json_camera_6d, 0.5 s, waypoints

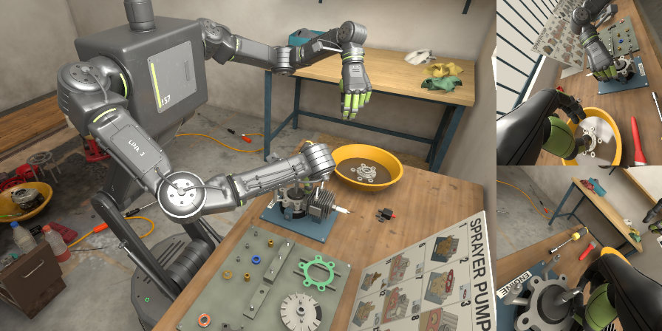R 169 63 894, 5 74 67, 23 -66 71, 0, tips 18 35 105, 19 54 108, 6 45 62, -10 43 56, -22 42 51. L 290 -158 944, 3 81 59, 0 -59 81, 26, tips 15 -26 124, 23 -67 125, 6 -67 125, -10 -40 66, -21 -39 60. Base. Camera 1476, -2 -80 -60
{"right": {"position": [0.169, 0.063, 0.894], "rotation": [-0.971, -0.119, 0.206, 0.232, -0.664, 0.711], "gripper": 0.000, "thumb": [0.018, 0.035, 0.105], "index": [0.019, 0.054, 0.108], "middle": [0.006, 0.045, 0.062], "ring": [-0.010, 0.043, 0.056], "little": [-0.022, 0.042, 0.051]}, "left": {"position": [0.290, -0.158, 0.944], "rotation": [-1.000, 0.022, 0.020, 0.003, -0.586, 0.810], "gripper": 0.026, "thumb": [0.015, -0.026, 0.124], "index": [0.023, -0.067, 0.125], "middle": [0.006, -0.067, 0.125], "ring": [-0.010, -0.040, 0.066], "little": [-0.021, -0.039, 0.060]}, "base": [0.000, 0.000, 0.000]}

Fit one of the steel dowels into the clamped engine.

{"right": {"position": [0.170, 0.066, 0.896], "rotation": [-0.971, -0.120, 0.205, 0.232, -0.664, 0.711], "gripper": 0.000, "thumb": [0.018, 0.039, 0.104], "index": [0.019, 0.050, 0.106], "middle": [0.006, 0.045, 0.062], "ring": [-0.010, 0.043, 0.056], "little": [-0.021, 0.041, 0.051]}, "left": {"position": [0.290, -0.158, 0.944], "rotation": [-1.000, 0.022, 0.020, 0.003, -0.586, 0.810], "gripper": 0.026, "thumb": [0.015, -0.026, 0.125], "index": [0.023, -0.068, 0.125], "middle": [0.006, -0.068, 0.125], "ring": [-0.010, -0.040, 0.065], "little": [-0.021, -0.040, 0.060]}, "base": [0.000, 0.000, 0.000]}
